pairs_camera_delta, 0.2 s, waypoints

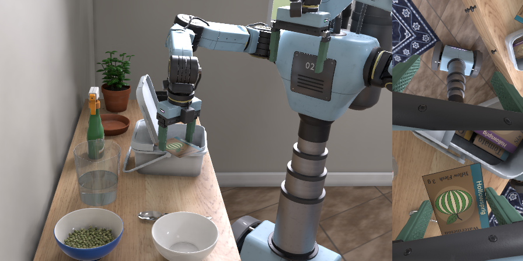R -55 30 1214, -11 87 47, 75 -24 61, 82. L 237 -164 1067, -6 91 41, -78 -30 55, 110. Camera 678, 6 -91 -41

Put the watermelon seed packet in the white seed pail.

R: position x=+19 y=-18 z=+35 rotation rx=+0.4 ry=-15.6 rz=-9.2 grip=-5 | L: position x=+0 y=+0 z=+0 rotation rx=-0.1 ry=+0.0 rz=+0.0
